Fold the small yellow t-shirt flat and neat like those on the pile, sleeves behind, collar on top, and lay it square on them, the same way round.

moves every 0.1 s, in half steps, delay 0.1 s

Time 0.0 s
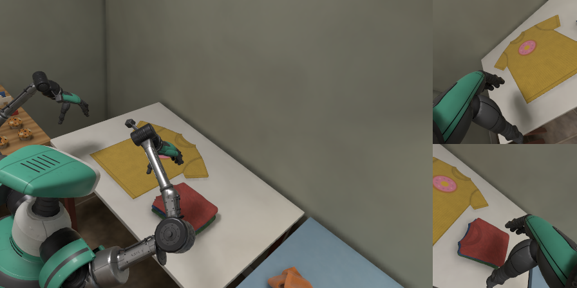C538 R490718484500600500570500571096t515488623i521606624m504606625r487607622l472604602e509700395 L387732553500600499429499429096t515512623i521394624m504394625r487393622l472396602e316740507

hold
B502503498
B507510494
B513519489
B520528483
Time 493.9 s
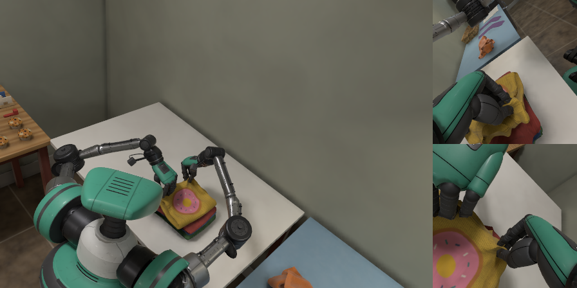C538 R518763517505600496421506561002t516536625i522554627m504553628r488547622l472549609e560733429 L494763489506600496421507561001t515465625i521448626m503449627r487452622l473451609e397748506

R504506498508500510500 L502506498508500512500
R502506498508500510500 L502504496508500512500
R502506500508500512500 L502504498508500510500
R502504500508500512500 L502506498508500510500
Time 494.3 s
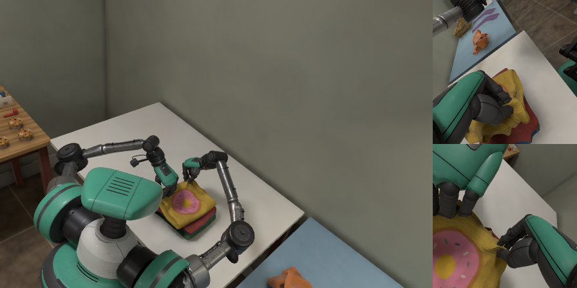C538 R518764517498600502421497561002t516537625i522554627m504553628r488547622l472549609e563737426 L494764489498600501421497561001t516465625i521448626m503449627r487452622l473451609e401747507

R502506498508502510500 L502506498508500512500
R502506498508500510500 L500506498510500512500
R504506498508500512500 L500506496510500512500
R502506500508500512500 L500506496508500512500
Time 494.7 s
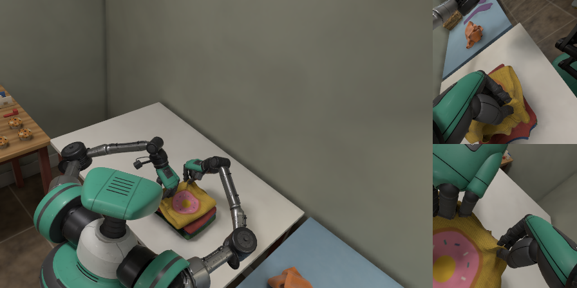C538 R518765517490599508422487561002t516537625i522554627m504553628r488547622l472549609e565741423 L494765489490599508422487561001t516465625i521448626m503449627r487452622l473451609e405745508

R502508500508500510500 L502506496508500510500
R502506500508500510500 L502504498508500510500
L500502498
hold
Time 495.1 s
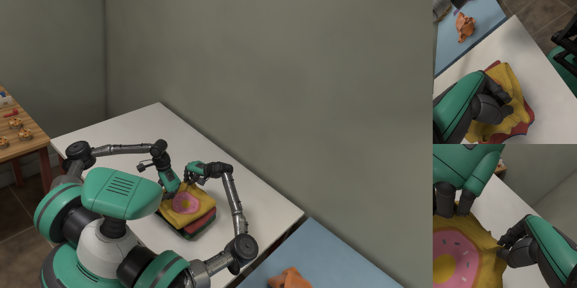C538 R518767517482597514423477560002t516537625i522554627m504553628r488547622l472549609e567745420 L494767489482597514423477560001t516465625i521448626m503449627r487452622l473451609e409744509

hold
hold
hold
hold
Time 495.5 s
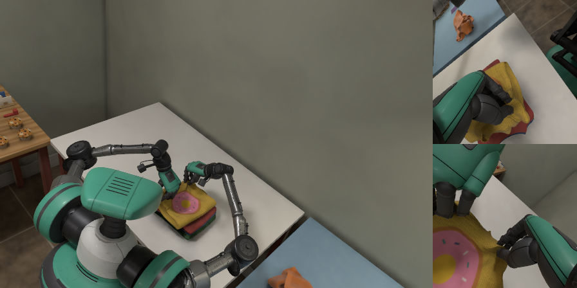C538 R518767517481597515423476560002t516537625i522554627m504553628r488547622l472549609e567746420 L494767489481597515423476560001t516465625i521448626m503449627r487452622l473451609e409743509

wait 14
R500498500t505541477 L498498500t505457477
R498496502t503529487i498484493m500493495r499508501l498507502 Lt503469486i498516493m502505496r499493502l497493502
R496496502t500498499i499509500m500513500r499521502l498519503 L498496502t500498498i500489501m501487500r499482502l496477503
R496496502t499473501i500529500m500528498r498535500l500533500 L496494502t499524500i500471500m500470499r500466500l499466500
R498496502t499467500i499527499m501525498r500528499l502528498 Lt499532500i500472499m500467499r500474499
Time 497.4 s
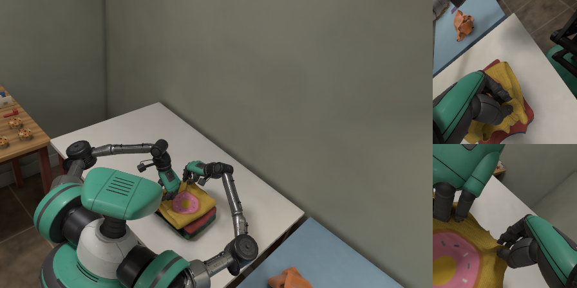C538 R518767518481597515423476560009t516537624i523560627m503562628r487562624l470563612e567746420 L494766489481597515423476560007t516463624i521442627m504441627r486439624l469435612e409743509

R496494502i498522498r501515498l502518497 L496496500t500526500i500479498m501478498r502487498l502486498
Rt500490499i498508498m500508499r502506499l501508498 L496496502t500510499i500490499m501492499r501493499l502493498
R496496500t500499499r501503499 L498496502t500501500
R496496502t500501500 L498496502i500499500m500501500
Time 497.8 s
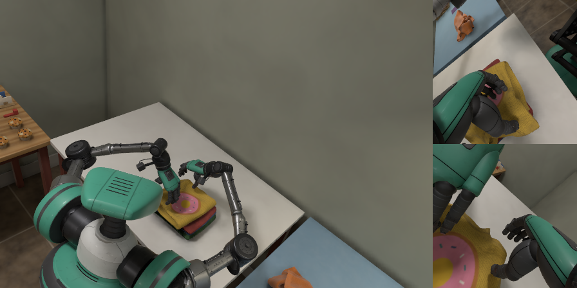C538 R518766518481597515423476560063t515507624i521586625m504584626r488585622l472587609e567745421 L493766489481597515423476560063t515493624i521415626m504413625r488417622l472413609e408743509

R496496502 L498496502
R498496502 L496496502
R498496502 L496496502
R498494502 L496494502
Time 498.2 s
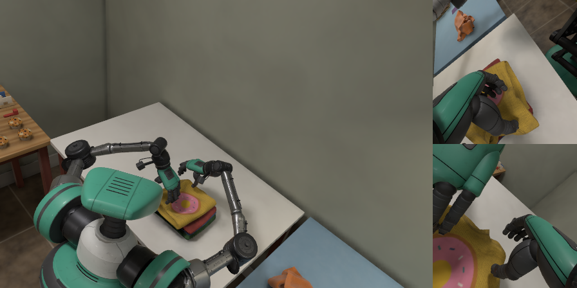C538 R517765519481597515423476560063t515508624i520586625m504586625r488586621l472588609e566745421 L493765490481597515423476560062t515492624i521415625m504414625r488415622l472412609e408743509

R496494502
L498496502
R498496500 L496496502
hold
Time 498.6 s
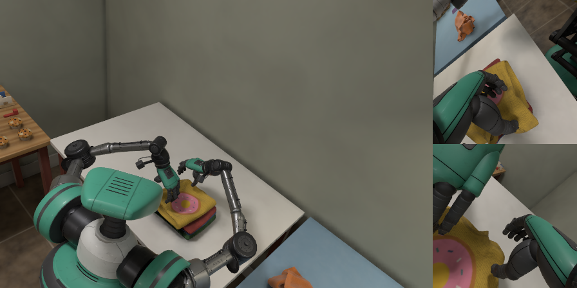C538 R516764519481597515423476560063t515508624i520586625m504586625r488586621l472588609e566744422 L492764490481597515423476560062t515492624i521415625m504414625r488415622l472412609e408742509

R498498500
hold
hold
R502494498 L494494506498500498500e488494498
R506486496498500498500 L488488512496500494500
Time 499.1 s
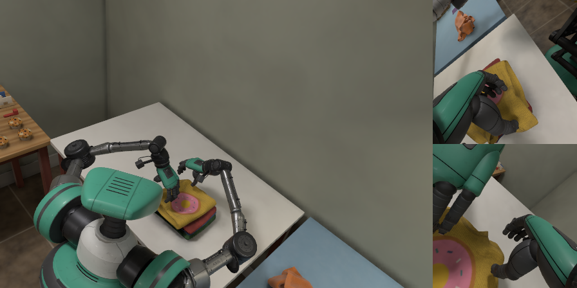C538 R516764519481597515423476560063t515508624i520586625m504586625r488586621l472588609e566744422 L492764491481597514423476560062t515492624i521415625m504414625r488415622l472412609e407742509

R508482494 L482484516494498492500
R508482494498500496500 L480486518494498490500
R510480494496500496500 L480486522494498490500
R510480494496500496500e502476500 L478484524492498490500
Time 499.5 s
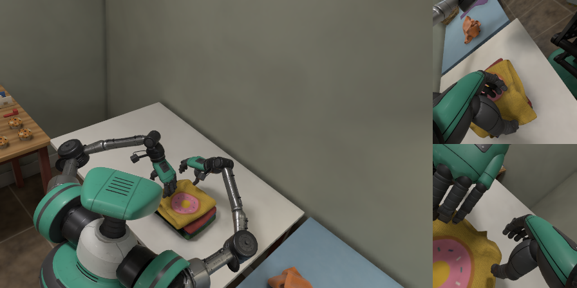C538 R518760518483598513423479560063t515508624i520586625m504586625r488586621l472588609e566742422 L488761494487599510421484560062t515492625i521415625m504414625r488415622l472412609e402742508

R510478492496500494500e502476498 L476486526490498488500
R514478490496500494500 L476488526492498486500
R514476490496500494500 L476488528492498486500
R514478490496500494500 L474492530490498488500
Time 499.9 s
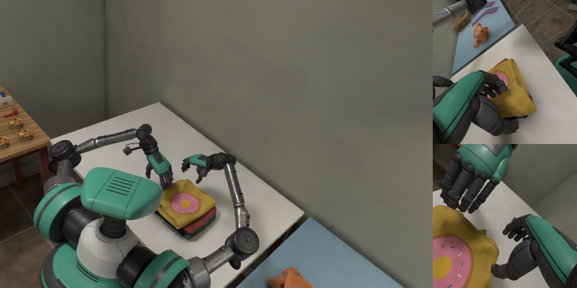C538 R521756516487599510422483561063t515508624i520586625m504586625r488586621l472588609e566738422 L484758500497600503420495559062t515492625i521415625m504414625r488415622l472412609e394743506

R516478488496500494500 L474496534490498486500
R516480488496500494500 L474500534490496486500
R516480488496500494500 L472502538492496486500
R518480486496500494500 L472506540492496486500
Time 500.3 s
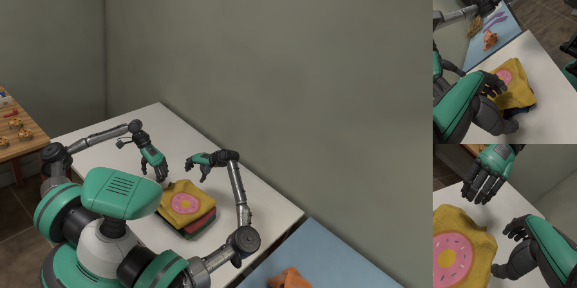C538 R524752514491599507422488561063t515508624i520586625m504586625r488586621l472588609e567735421 L479757507507600495418508557062t515492625i521415625m504414625r488415622l472412609e386745503

R520482486494500494500 L474508542490494484500
R520482486494500494500 L476510542490494484500
R520482486496500494500 L478512542492494484500
R520484484496500494500 L480514540492496486500
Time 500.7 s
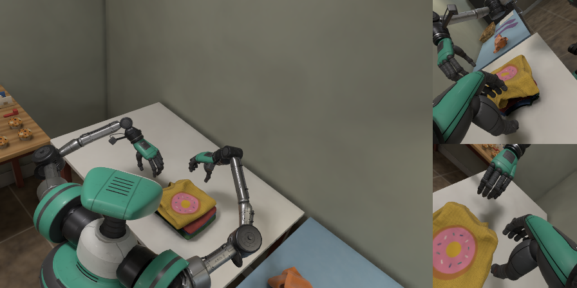C538 R528748510495600504421494561063t515508624i520586625m504586625r488586621l472588609e567732420 L475759516519598488418522553062t515492625i521415625m504414625r488415622l472412609e380747499

R520484484496500494500 L484514538490496486500e488502492
R522484484496500494500 L486516534490496486500
R522486484496500496500 L488518532492494484500
R520488484496500496500 L490520528492494484500
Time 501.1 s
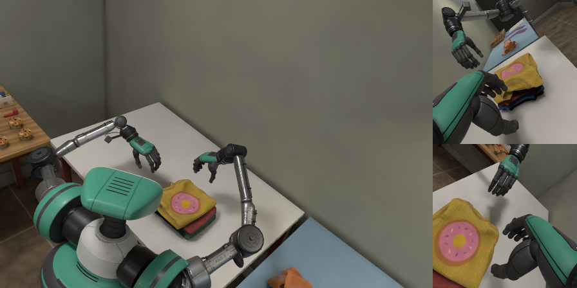C538 R533745507500600501421499562063t515508624i520586625m504586625r488586621l472588609e568729419 L472763524530594482419535548062t515492624i521415625m504414625r488415622l472412609e377748497

R520488484496500494500e504484492 L492522524492496484500
R520488484496500494500e504484492 L492524522492496486500
R520490484496500496500e504490492 L494526522494496486500
R518492484496500496500e504492492 L496528520494496486500
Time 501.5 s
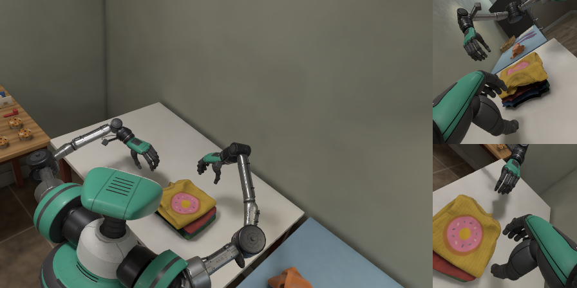C538 R537742503503600498421504562063t515508624i520586625m504586625r488586621l472588609e569727417 L471767529541588477422547542062t515492624i521415625m504414625r488415622l472412609e376751496

R518494486496500496500 L498528516494496488500
R516496488498500496500 L498526514494496490500
R514494488498500496500 L498522512496498490500
R512496488 L500520508496498490500
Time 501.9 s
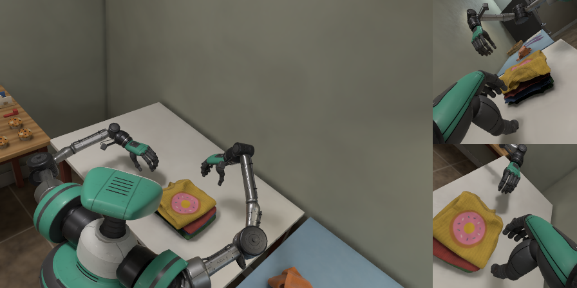C538 R541741500506600496421507561063t515508624i520586625m504586625r488586621l472588609e570725415 L471773533549583475426556538062t515492625i521415625m504414625r488415622l472412609e376754495

R508498494 L500512504
R502498498
hold
hold
R498504492t500503500i501496500m500497500r500497500l501496500
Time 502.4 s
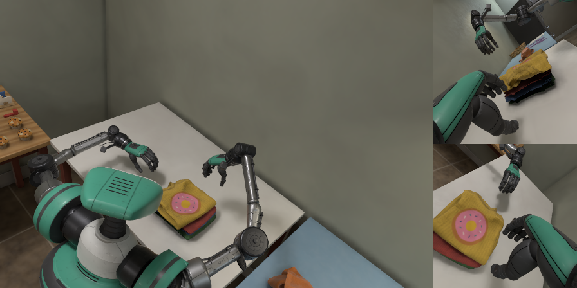C538 R543741499506600495421508561063t515508624i520586625m504586625r488586621l472588609e570725414 L471775534553581474428559536062t515492624i521415625m504414625r488415622l472412609e376755495

R496510484t500509500i501491500m500491500r500491500l501490500
R494514480502500502500t500512500i500487500m500488500r500488500l500487500
R492514478502502504500t500511500i500488500m500488500r500488500l500489500
R492516476t500509500i500496500m500494500r500495500l500494500
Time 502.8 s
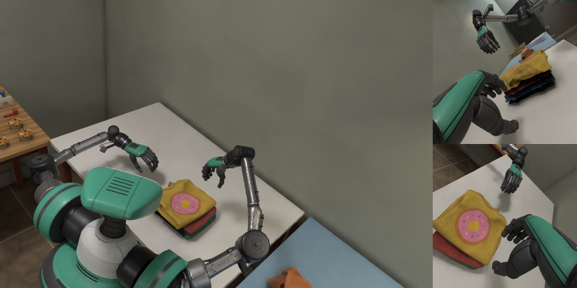C538 R542743497506600496421507561046t515516624i521577625m504578626r488578621l473578609e572727412 L471775533552581474428559537062t515492625i521415625m504414625r488415622l472412609e376755495

R492518474502502502500t500502500i500496500m500495500r500495500l500497500
R492522474502502504500t500503500
R490524474502502504500t500503499m500498499r500498500
R490524476502502504500t501514497i500493499m500496499
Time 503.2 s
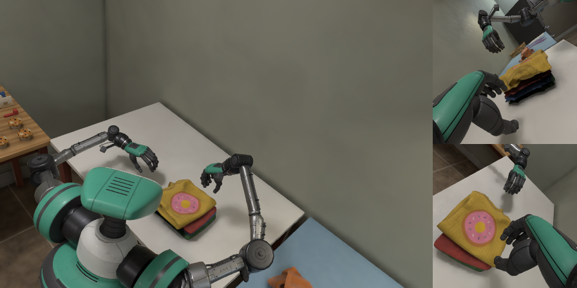C538 R540747491504600497422505563032t515523624i521570625m504569626r488570621l472572609e576730406 L471775533552581474428559537062t515492625i521415625m504414625r488415622l472412609e376755495

R490524476502502504500t500502500i500499500m500499500
R490526476502502504500t500497501i500502500m500501500e514512466
R490528476504502504500
R490530478504502504500m500501500
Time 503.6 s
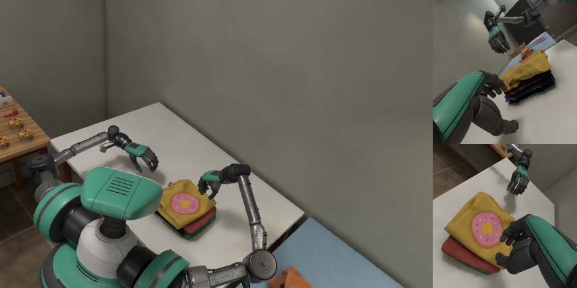C538 R537753487501600499423502564025t515528624i521567625m504568625r488569621l472571609e578734399 L471775533552581474428559537062t515492624i521415625m504414625r488415622l472412609e376755495

R488530480502502504500
R488530484502502504500
R490530486502502504500
R490530486504502504500
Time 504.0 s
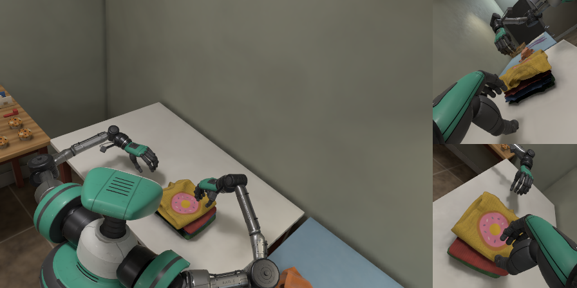C538 R535759483499600502424498565029t515525624i521569625m504569625r488569621l472571609e580737393 L471775533552581474428559537062t515492625i521415625m504414625r488415622l472412609e376755495

R488530486504502504500
R488530488502502504500
R490530490502502504500
R492530492502504504500
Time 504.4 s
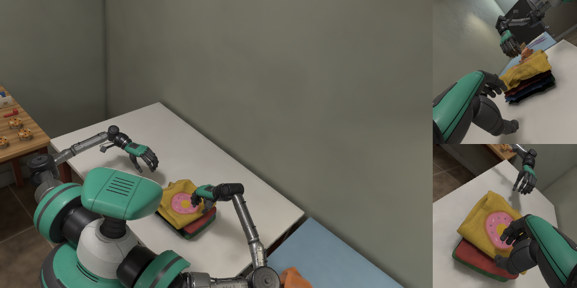C538 R532766480496600504425494566029t515525624i521569625m504569625r488569621l472571609e581741388 L471775533552581474428559537062t515492624i521415625m504414625r488415622l472412609e376755495

R494530494502504504500
R496528496
R500526498502500500500e502504490
R500526500e500502494
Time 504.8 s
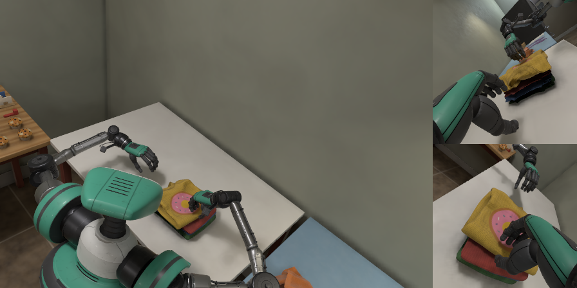C538 R531772479494600505427492568029t515525624i521569625m504569625r488569621l472571609e581744385 L471775533552581474428559537062t515492624i521415625m504414625r488415622l472412609e376755495

R500522500
R500512500
hold
hold
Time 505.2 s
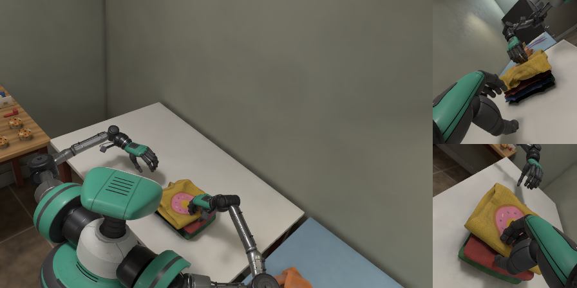C538 R531777479494600506427491568029t515525624i521569625m504569625r488569621l472571609e581744384 L471775533552581474428559537062t515492625i521415625m504414625r488415622l472412609e376755495

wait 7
R498500500t500505500i500497500m500496500r500495500l500495500
hold
R498500502i500497500m500495500r500495500l500495500
R498498502t500504500i500496500m500495500r500495500l500495500
